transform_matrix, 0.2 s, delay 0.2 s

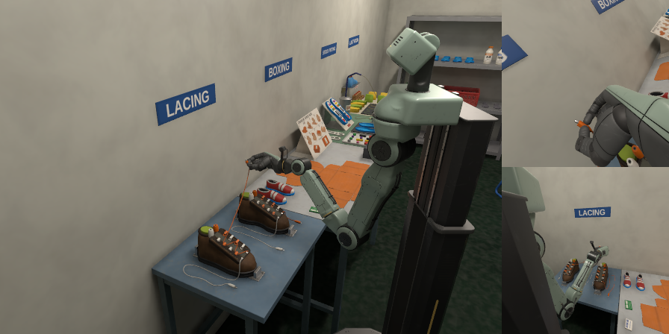R 562 -395 322, 97 6 -25, 6 -100 -2, 0, tips 24 44 129, 25 67 130, 8 54 75, -14 52 67. Base. Camera 508 1066 1002, 2 -90 -43, -100 -2 -1
matrix: 0.256 0.058 0.965 0.562 -0.003 -0.998 0.060 -0.395 0.967 -0.019 -0.255 0.322; gripper: 0.000; thumb: 0.024 0.044 0.129; index: 0.025 0.067 0.130; middle: 0.008 0.054 0.075; ring: -0.014 0.052 0.067
base: 0.000 0.000 0.000

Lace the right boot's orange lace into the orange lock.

matrix: 0.391 0.066 0.918 0.644 -0.078 -0.991 0.105 -0.440 0.917 -0.113 -0.383 0.283; thumb: 0.024 0.057 0.123; index: 0.027 0.053 0.121
